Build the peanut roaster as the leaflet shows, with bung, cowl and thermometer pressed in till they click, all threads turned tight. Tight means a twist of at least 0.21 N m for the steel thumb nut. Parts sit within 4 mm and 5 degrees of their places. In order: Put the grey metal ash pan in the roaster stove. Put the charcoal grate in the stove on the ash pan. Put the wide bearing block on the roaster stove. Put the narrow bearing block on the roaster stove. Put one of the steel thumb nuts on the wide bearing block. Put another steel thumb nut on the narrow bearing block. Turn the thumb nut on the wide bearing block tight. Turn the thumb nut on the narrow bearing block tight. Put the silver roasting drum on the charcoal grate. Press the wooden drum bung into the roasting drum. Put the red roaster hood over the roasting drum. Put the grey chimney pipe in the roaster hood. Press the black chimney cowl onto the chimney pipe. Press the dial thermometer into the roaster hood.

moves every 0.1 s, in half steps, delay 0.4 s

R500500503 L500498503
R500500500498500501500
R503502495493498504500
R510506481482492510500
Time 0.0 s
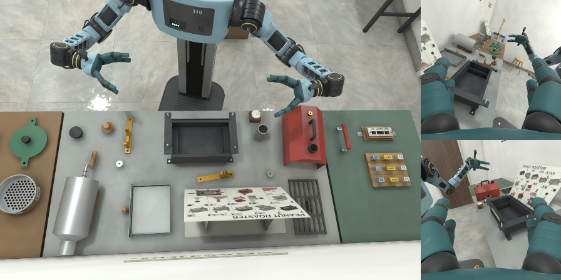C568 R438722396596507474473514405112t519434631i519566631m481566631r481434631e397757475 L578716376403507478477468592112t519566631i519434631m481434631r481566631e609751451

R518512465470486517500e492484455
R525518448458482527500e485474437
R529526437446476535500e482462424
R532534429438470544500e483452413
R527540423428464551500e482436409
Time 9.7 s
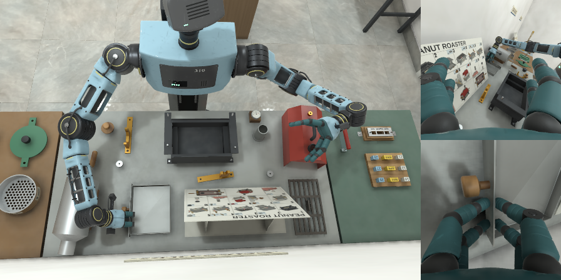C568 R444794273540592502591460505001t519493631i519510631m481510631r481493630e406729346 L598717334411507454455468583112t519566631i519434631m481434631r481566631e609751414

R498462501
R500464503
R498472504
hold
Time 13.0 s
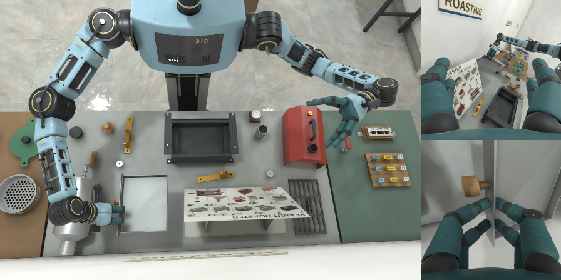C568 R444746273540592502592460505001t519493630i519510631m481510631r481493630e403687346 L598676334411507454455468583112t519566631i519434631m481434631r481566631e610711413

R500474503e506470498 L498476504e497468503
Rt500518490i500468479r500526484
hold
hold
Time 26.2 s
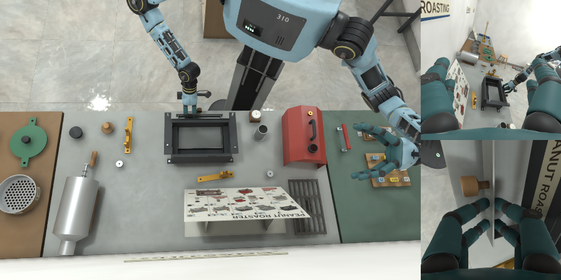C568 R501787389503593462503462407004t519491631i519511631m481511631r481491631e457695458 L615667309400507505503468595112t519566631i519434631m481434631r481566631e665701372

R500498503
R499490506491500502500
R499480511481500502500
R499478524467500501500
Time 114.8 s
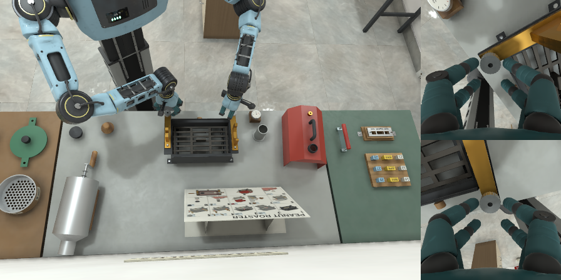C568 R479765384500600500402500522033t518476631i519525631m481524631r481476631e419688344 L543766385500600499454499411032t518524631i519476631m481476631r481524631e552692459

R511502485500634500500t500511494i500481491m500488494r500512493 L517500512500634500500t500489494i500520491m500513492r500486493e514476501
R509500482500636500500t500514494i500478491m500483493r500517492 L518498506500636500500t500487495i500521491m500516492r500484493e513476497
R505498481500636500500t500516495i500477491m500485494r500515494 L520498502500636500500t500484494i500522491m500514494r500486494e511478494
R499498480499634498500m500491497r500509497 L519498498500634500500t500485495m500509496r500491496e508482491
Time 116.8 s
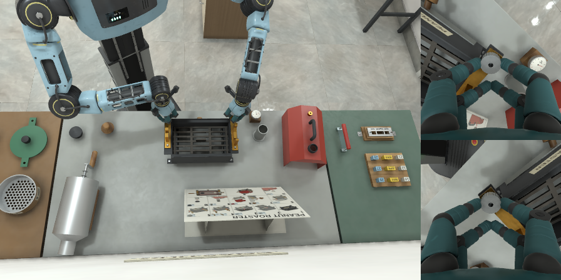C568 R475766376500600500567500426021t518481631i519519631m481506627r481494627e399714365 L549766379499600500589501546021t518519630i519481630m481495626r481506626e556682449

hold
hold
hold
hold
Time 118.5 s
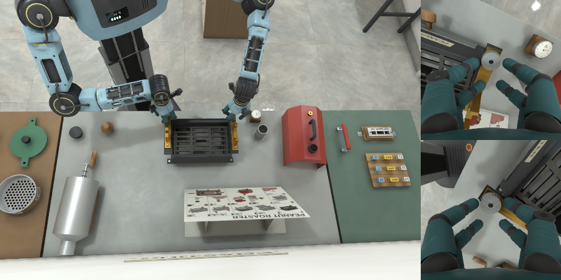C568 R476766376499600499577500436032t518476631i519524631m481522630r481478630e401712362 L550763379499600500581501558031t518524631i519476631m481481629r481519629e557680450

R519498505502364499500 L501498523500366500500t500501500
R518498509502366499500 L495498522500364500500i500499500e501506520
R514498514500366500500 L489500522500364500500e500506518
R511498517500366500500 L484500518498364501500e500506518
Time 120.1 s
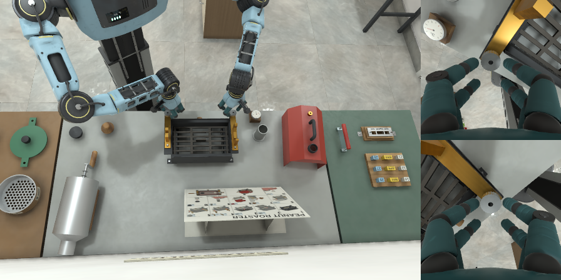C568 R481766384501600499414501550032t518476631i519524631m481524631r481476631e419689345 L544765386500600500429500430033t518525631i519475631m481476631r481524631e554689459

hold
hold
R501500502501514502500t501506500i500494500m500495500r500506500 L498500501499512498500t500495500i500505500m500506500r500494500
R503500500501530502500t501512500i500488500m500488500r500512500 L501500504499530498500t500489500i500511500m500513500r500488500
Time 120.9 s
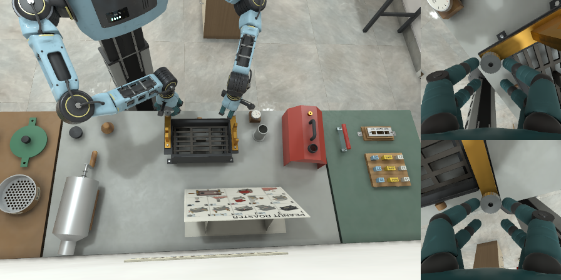C568 R480766384500600500404500528025t519480631i519521632m481520631r481480631e419688344 L543766385500600500448500415026t518520631i519479631m481480631r481520631e553691459

R508500481499636498500t500515493i500479490m500485492r500515492 L519500508500636500500t500486494i500523490m500518491r500482491e512478498
R503498479499636498500t500517494i500477490m500487494r500513494 L520498502500636500500t500484493i500525489m500519490r500481490e509482495
R499498480499636498500t500516495i500477491m500492497 L519498498500634500500i500523490m500513493r500487493e507484489
R495498481500636500500m500492497r500508497 L518496493499634498500e504488486
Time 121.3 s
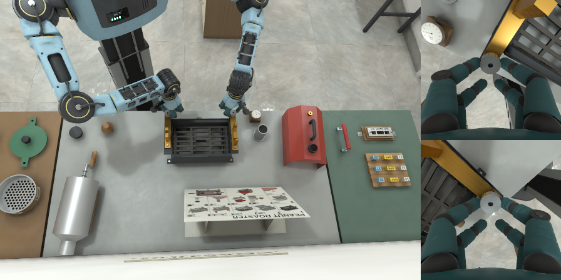C568 R482766382499600500443499582022t519481631i519519631m481511628r481490628e417693346 L546766387500600499406500466023t519519632i519480632m481489630r481512630e555688460

R490498482500634500500 L517496489499634498500e503486482
R486498483500634500500 L514498486499636498500
R483498486499634498500 L512498483500636500500
R480498491499636498500e471528519 L508496481500636500500
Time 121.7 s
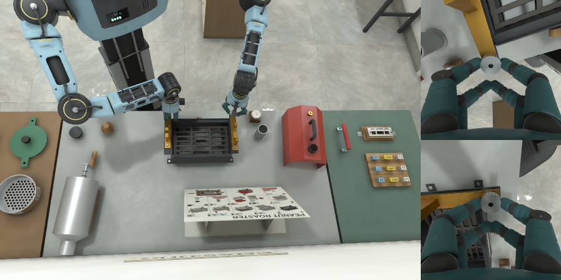C568 R483766378500600500523500597021t518481631i519519631m481506626r481495626e413698349 L549766387499600500412500547021t519518631i519481631m481494628r481506627e556685459

R478498495500636500500 L503496479500634500500
R477498498500636500500 L498496478499634498500
R477498503500634500500 L493496479499634498500e499490470
R478498508500634500500 L489496480499636498500
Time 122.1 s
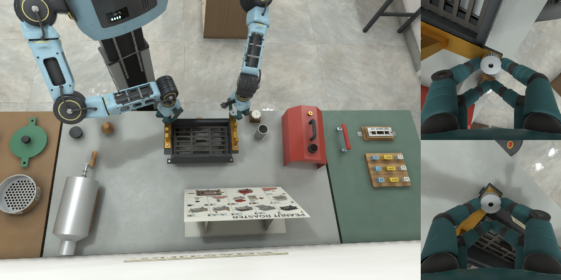C568 R481766375500600500587500549021t518481631i519519631m481506626r481495626e408703352 L552766384499600500475500597021t519518631i519481631m481494628r481506627e556683455

R479498512500634500500 L486498483500636500500
R481498515500636500500 L482496484500636500500
R484498518498636501500 L478496489500636500500
R488500520498634501500 L478496492500632500500
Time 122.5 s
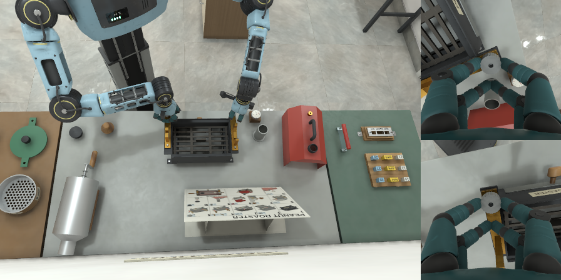C568 R477766375500600500595500469021t518481631i519519631m481506626r481495626e402709358 L551766380499600500554500584021t519518631i519481631m481494628r481506627e556682451

R492498522499624498500e493528555 L477498498500624500500e501488486
R495498519499606498500 L479498499500608500500
R497498513499570498500 L484496500500570500500
L492496499500534500500
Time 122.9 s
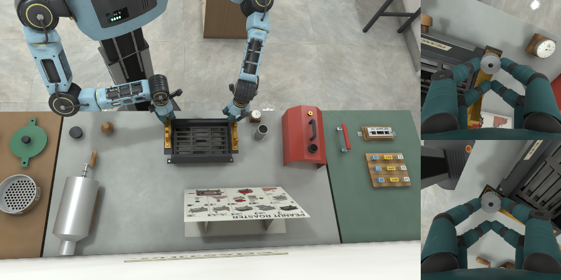C568 R474766377499600500541500409021t518481631i519519631m481506626r481495626e399716367 L548766378500600501599500517021t519518631i519481631m481494628r481506627e556681448

R500498503500510500500
hold
hold
Rt500512496i500482493m500494497r500506497 Lt500489496i501518493m500509495r500491495
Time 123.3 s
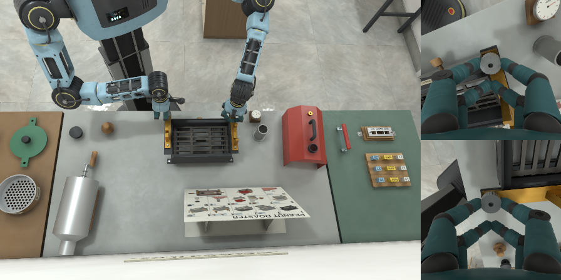C568 R474766380499600499493499400021t518482631i519519631m481506626r481495626e398719374 L546766378500600501595500468021t519518631i519481631m481494628r481506627e556680447

R497498500499496498500t500504499i500494498m500498499r500502499 L497496500500496500500t500496499i500506498m500503499r500497499
R497498500500486500500t500499500i500501500m500501500r500499500 L499496498500488500500t500501500i500499500m500499500r500501500
R497500497500472500500t500497500i500503500m500503500r500497500 L502494499500472500500t500503500i500497500m500497500r500503500
R500500490500436500500t500495500i500504500m500505501r500495501 L506488498499436498500t500505500i500495500m500495500r500505500
R502500483502400499500t500494500i500504500m500511503r500488503 L513484500500398500500t500507500i500494500m500487502r500513502
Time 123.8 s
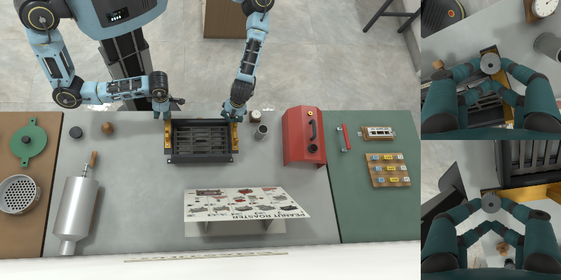C568 R474766380499600500492500400022t518482631i519519631m481506626r481494627e398719374 L546766378500600501594500467021t519518631i519481631m481494628r481506628e556680447

R505500481502376499500t500496500m500512503r500487503 L517486504500374500500t500504500i500497499m500486502r500513502
R509498482500368500500t500499500i500501500m500511503r500488503 L518490509500366500500t500501500i500500499m500488502r500512502e503500510
R511498485500366500500m500508502r500492502 L517492512500366500500r500507502
R514498489501364502500 L516494516500366500500i500501500m500496501r500504501
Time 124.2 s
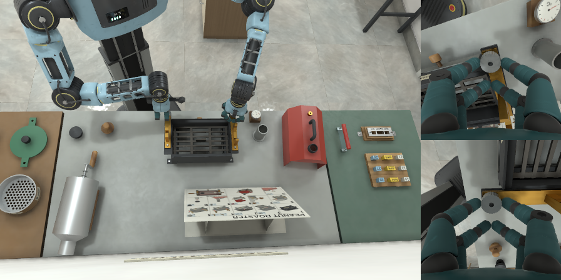C568 R474766379499600499517499402030t518477631i519523631m481510627r481491627e399717369 L547765378500600500600500491030t519522631i519477631m481490628r481510628e556680448

R516498492501366502500r500497501e529460450 L512498518500366500500
R517498496501366502500 L508500519500364500500m500498501r500502500
R520500499502366499500 L504500520500364500500
R519498505502364499500 L498498523500364500500
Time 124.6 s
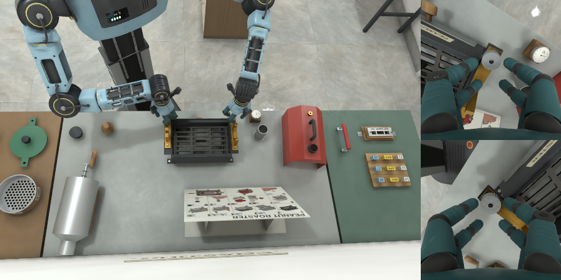C568 R476766376500600499583499444034t518475631i519525632m481522630r481478630e402711360 L550763379500600500575500566034t519525631i519475631m481478630r481522630e557680451

R516498510500364500500 L493498524500366500500e501504520
R514498514500366500500 L489498522500366500500e501504520
R511498517501366502500 L485498520498366501500e500506518
R508498519501366502500 L483498517498364501500e497510515
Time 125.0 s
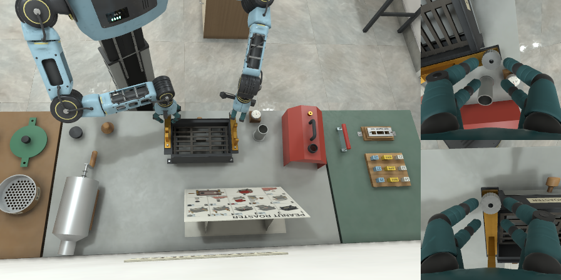C568 R480766375500600499597500524034t518475631i519525632m481523631r481476631e407704353 L552763382500600500502500600033t519525631i519475631m481476631r481524631e557682455

R504498520501366502500 L479498512500364500500e496512511
R501498523500366500500 L476500509500364500500e494514505
R495498522500364500500 L475500505500366500500
R491498520500364500500 L476500499500366500500
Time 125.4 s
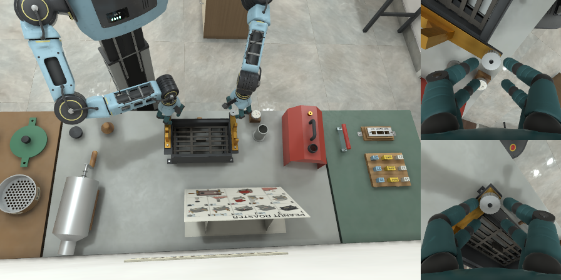C568 R483766377500600500548500588034t518475631i519525632m481523631r481476631e413698349 L551763386500600499428500569033t519525631i519475631m481476631r481525631e557683459

R487500519501366502500 L475504495500366500500
R484500516501368502500 L478510492500366500500
R482498512501376502500 L483512488500376500500e486524486
R482498510502394499500 L485512489500392500500e487520485
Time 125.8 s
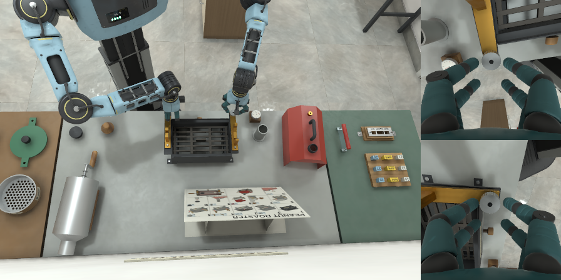C568 R483766381500600500467500594034t518475631i519525632m481523631r481476631e417693347 L547763387500600499400500493033t519525631i519475631m481476631r481525631e556686460

R487498506502430499500 L488508492500430500500
hold
L497500500499490498500
L498498501
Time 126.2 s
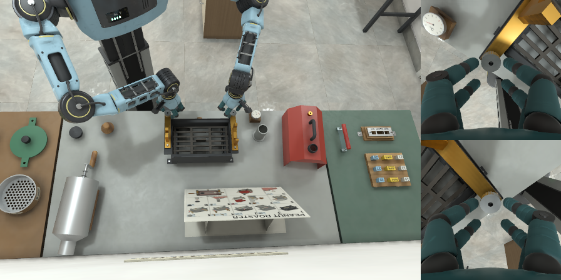C568 R481766384500600500410500543034t518475631i519525632m481523631r481476631e419688344 L544765386500600500435500424033t519525631i519475631m481476631r481525631e553690459

hold
hold
R497500500498500501500t500506500i500493500m500495501r500506500 L498498501501502502500t500495500i500505500m500506500r500495500
R497500500498502501500t500512500i500487500m500489501r500512500 L498498501501504502500t500488500i500511500m500512500r500489500
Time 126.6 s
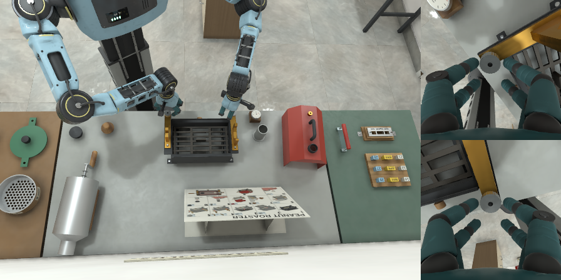C568 R479766384500600500402500522034t518475631i519525632m481523631r481476631e419687344 L543766385500600500454500411033t519525631i519475631m481476631r481525631e553691458

R499500498498510501500t500512500m500489500r500512500 L500498503501512502500i500512500m500512500r500489500
R502500499499528498500t500505498i500490496m500491497r500509497 L501498504500528500500t500499499i500502499m500502499r500499499
R506500495499566498500t500513493i500476488m500482490r500518490 L506500511500566500500t500492496i500516493m500512494r500489495
R511500491500606500500t501522488i500465479m500473482r500527482 L510500512500606500500t500482491i500529485m500523487r500478488
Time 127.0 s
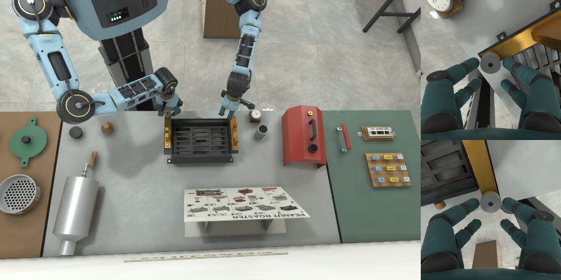C568 R480766384499600500403499522025t518480631i519520632m481520631r481480631e420687344 L543766385500600500453500412025t519520631i519479631m481480631r481521631e553691458

R513500487500630500500 L515498511500632500500t500477488i500534481m500529482r500471483
R512498483500640500500t501525488i500464479m500479487r500521487 L516498510500640500500t499478489m500520487r500480488e513476500
R506498479499642498500t500524489 L521498506499642498500t499476489i500535481m500520488r500480488e513474497
R502498477499644498500 L520496502499642498500
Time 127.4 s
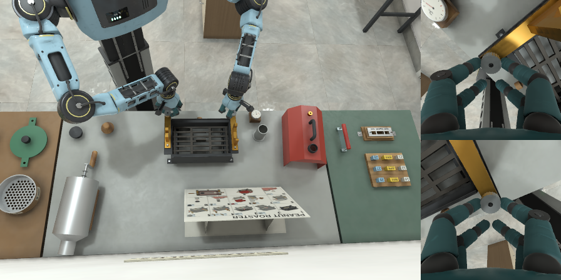C568 R481766383500600500416500554021t518481630i519518631m481506626r481495626e419689345 L544766386500600500426500433022t519519631i519481631m481494627r481508627e554690459

R497498477497642500500 L520496496500642500500t500476490
R492498478498642501500e476526512 L519496492500642500500
R486498480500642500500 L515496487500642500500
R483498483499642498500 L513498484500642500500
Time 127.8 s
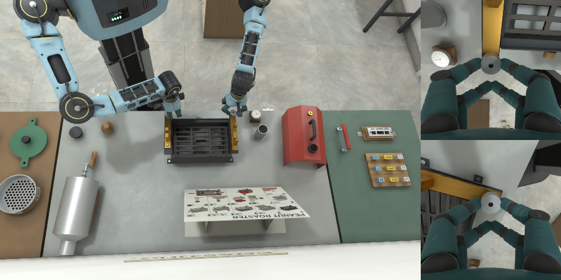C568 R483766380500600500487500599020t519482630i519518631m481505626r481495626e416695348 L548766387500600500401500513021t518518630i519481630m481496626r481506626e556686459

R479498487499642498500 L509498480500642500500e501488473
R477498491498642501500 L505496478499642498500e500488472
R475498495500642500500 L499496477499642498500e500488472
R474498500500642500500 L495496478499644498500e497492471
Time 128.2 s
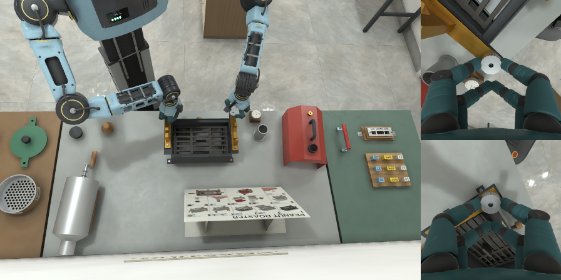C568 R482766376500600501567500574020t518482630i519518631m481505626r481495626e411701350 L551766385500600500446500584021t518518630i519482630m481496626r481506626e557684457

R474498506500642500500 L489498480500644500500e497492471
R475498510500642500500 L485498481500644500500
R479498515500642500500 L482498484500642500500
R481498518498640501500 L480496488499638498500
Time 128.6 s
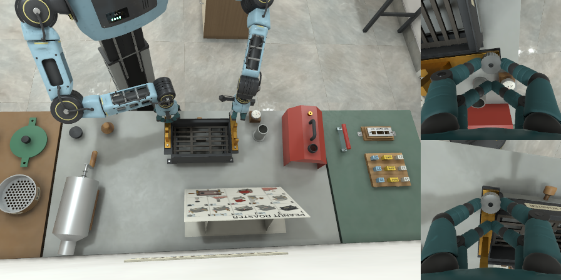C568 R478766375500600500600500496020t518482630i519518631m481505626r481495626e404707355 L552766381500600500530500595021t519518630i519481631m481496626r481506626e557682452

R487498519498622501500 L479496494499622498500
R491498518500604500500 L481496495499606498500
R496498517499592498500 L483498498500592500500
R494498515499582498500e498518538 L484498500500582500500e501490492
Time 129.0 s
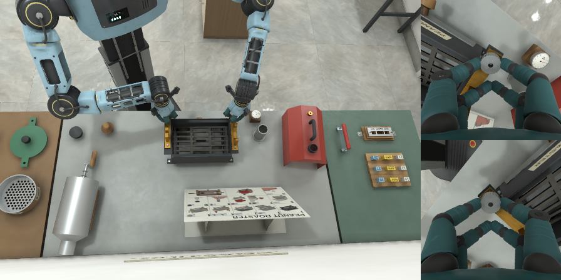C568 R475766376500600500561500421021t518482630i519518631m481505626r481495626e399713363 L549766379500600500592500538021t519518630i519481631m481496626r481506626e556681449

R496498511500556500500 L487498500500556500500i499536480
R501498507500528500500 L492498499500530500500
hold
R504498502499502498500
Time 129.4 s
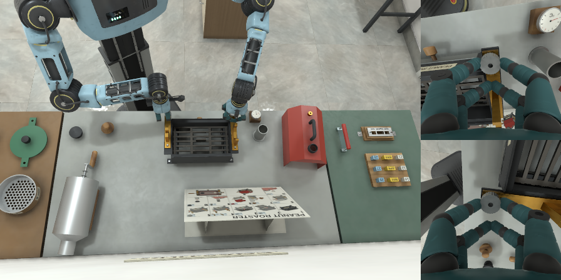C568 R473766379500600500505500400020t517482630i519518631m481505626r481495626e397718372 L547766378500600499598500480021t519518630i519481631m481496626r481506626e556680448

hold
R498500501500500500500
hold
hold
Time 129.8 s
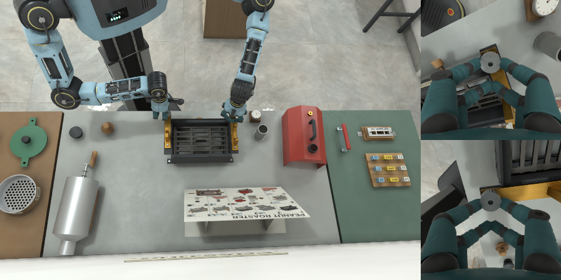C568 R473766380499600499493499400019t517482630i519518631m481505626r481495626e398719373 L546766378500600499594500467020t519518630i519481631m481496626r481506626e556679447

hold
R498500501
hold
Rm500480487r500520487 Lm500519488
Rm500481487r500519487 Lm500518488r500481488
Rt501522490i500465480m500482488r500518488 Lt499478491i500535481m500517488r500482489
R501498502t501511496i500482493m500492495r500507495 Lt500489496i500518493m500507495r500492495
R506498501500500497500t500499500i500501500m500503500r500497500 L498498501500500500500t500501500i500499500m500497500r500503500
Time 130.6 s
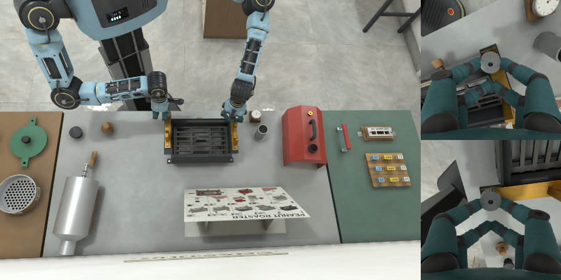C568 R473766380499600499493499400019t518483630i519518631m481505626r481495626e397719373 L546766378499600500595500467021t519518630i519481631m481496626r481507626e556679447

R506498501500494497500t500498500i500502500m500506500r500494500 L498496501500494500500t500502500i500497500m500494500r500506500
R504498499500488497500t500496500i500504500m500508501r500493501 L500496500500488500500t500504500i500496500m500493501r500507501
R503498495500466500500t501495500i500504499m500512502r500488502 L503496500500466500500t499505500i500495500m500487503r500511502
R501498489500438500500t501494501i500504500m500512504r500487504 L508494501500440500500t499506500i500497500m500486504r500512503
R500498487500422500500t501497501i500502500m500511504r500488504 L511496501502422499500t499502501i500499500m500488504r500510504
R500498487500420500500t500500501 L511500501502420499500m500492503r500507503
R501500492500440500500t500501500m500505501 L507504502500440500500m500495501r500504502
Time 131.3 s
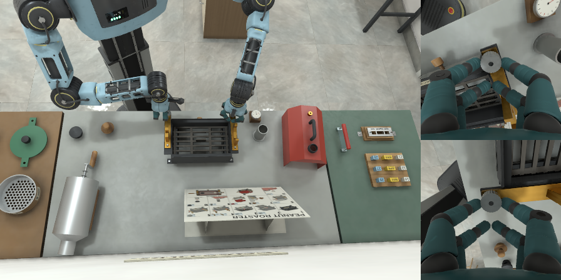C568 R473766380500600500498500400027t518479630i519522631m481512627r481489626e398718372 L546766378499600499596500472028t519522630i519478631m481490626r481512626e556679447

R499500496500466500500r500498501 L504504502500466500500
hold
L498498501
Rm500499501 Lm500500501
